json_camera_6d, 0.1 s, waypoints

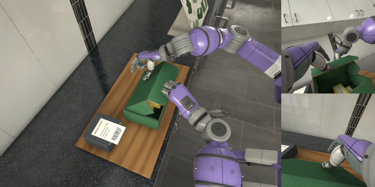R -8 -84 772, -36 74 57, -83 -53 16, 28, tips 15 17 124, 15 77 125, 6 44 74, -10 40 66. L 103 -21 649, -38 -27 88, 53 71 45, 3, tips 15 -34 124, 16 -61 125, 7 -44 74, -10 -40 66. Base. Camera 732, -4 -59 -81
{"right": {"position": [-0.008, -0.084, 0.772], "rotation": [-0.421, 0.418, -0.805, -0.834, -0.528, 0.162], "gripper": 0.028, "thumb": [0.015, 0.017, 0.124], "index": [0.015, 0.077, 0.125], "middle": [0.006, 0.044, 0.074], "ring": [-0.010, 0.040, 0.066]}, "left": {"position": [0.103, -0.021, 0.649], "rotation": [0.753, -0.645, 0.129, 0.534, 0.715, 0.451], "gripper": 0.003, "thumb": [0.015, -0.034, 0.124], "index": [0.016, -0.061, 0.125], "middle": [0.007, -0.044, 0.074], "ring": [-0.010, -0.040, 0.066]}, "base": [0.000, 0.000, 0.000]}

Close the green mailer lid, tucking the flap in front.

{"right": {"position": [-0.007, -0.084, 0.771], "rotation": [-0.425, 0.410, -0.807, -0.830, -0.532, 0.167], "gripper": 0.032, "thumb": [0.014, 0.014, 0.124], "index": [0.015, 0.077, 0.125], "middle": [0.006, 0.044, 0.075], "ring": [-0.010, 0.040, 0.065]}, "left": {"position": [0.103, -0.019, 0.655], "rotation": [0.760, -0.638, 0.125, 0.524, 0.715, 0.463], "gripper": 0.004, "thumb": [0.014, -0.033, 0.124], "index": [0.015, -0.060, 0.125], "middle": [0.006, -0.044, 0.074], "ring": [-0.010, -0.040, 0.065]}, "base": [0.000, 0.000, 0.000]}
